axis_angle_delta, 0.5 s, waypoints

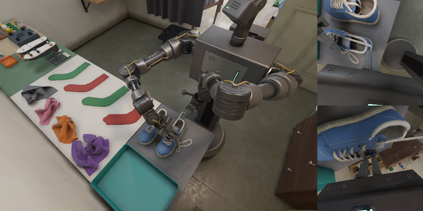R 461 -29 108, -29 60 -75, -96 -13 27, 12. L 318 -54 139, 27 -23 -93, -96 -9 -26, 0. Base. Camera 767 147 920, -41 -39 -83, -65 76 -4

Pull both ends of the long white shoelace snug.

right position: 0.0 -1.0 1.2; rotation: -0.97 -0.06 0.24 13.9
left position: 0.0 0.0 0.0; rotation: -0.41 0.91 0.04 0.4
base: 0.0 0.0 0.1
